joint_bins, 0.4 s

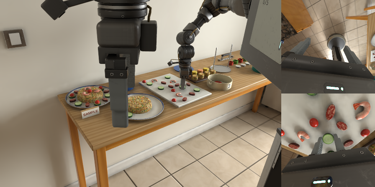R joints 66 82 -112 110 -46 -17 -65, 281 -530 36, 0 0 -100, -7 -100 0, 36. L joints 139 38 -135 99 -75 35 140, 515 369 441, 0 0 -100, 0 -100 0, 110. Torso joints 890. Camera 477 669 604, 4 -89 -46, -100 -5 1

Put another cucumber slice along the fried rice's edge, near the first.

166 111 117 152 95 122 201 80 128 127 128 126 127 129 126 255 126
